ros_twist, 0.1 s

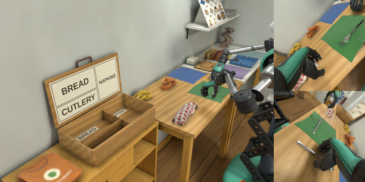R 494 -238 816, 1 2 -100, 3 100 2, 40, tips 15 19 124, 21 74 126, 4 74 125, -12 75 121, -27 77 110. L 399 170 881, 0 0 -100, -97 25 0, 35, tips 15 -22 124, 21 -72 125, 4 -72 125, -13 -73 122, -28 -74 109. Base. Camera -127 1665 1712, 53 -71 -46, -80 -60 0

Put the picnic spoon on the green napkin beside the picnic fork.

right_twist: {linear: {x: 0.025, y: -0.001, z: -0.001}, angular: {x: 0.05, y: -0.07, z: -0.06}}
right_gripper: {position: 0.041}
right_thumb: {thumb_x: 0.000, thumb_y: 0.000, thumb_z: 0.000}
right_index: {index_x: 0.000, index_y: 0.000, index_z: 0.000}
right_middle: {middle_x: 0.000, middle_y: 0.000, middle_z: 0.000}
right_ring: {ring_x: 0.000, ring_y: 0.000, ring_z: 0.000}
right_little: {little_x: 0.000, little_y: 0.000, little_z: 0.000}
left_twist: {linear: {x: 0.000, y: 0.000, z: 0.000}, angular: {x: 0.00, y: 0.00, z: 0.00}}
left_gripper: {position: 0.035}
left_thumb: {thumb_x: 0.000, thumb_y: 0.000, thumb_z: 0.000}
left_index: {index_x: 0.000, index_y: 0.000, index_z: 0.000}
left_middle: {middle_x: 0.000, middle_y: 0.000, middle_z: 0.000}
left_ring: {ring_x: 0.000, ring_y: 0.000, ring_z: 0.000}
left_little: {little_x: 0.000, little_y: 0.000, little_z: 0.000}
cmd_vel: {linear: {x: 0.000, y: 0.000}, angular: {z: 0.00}}
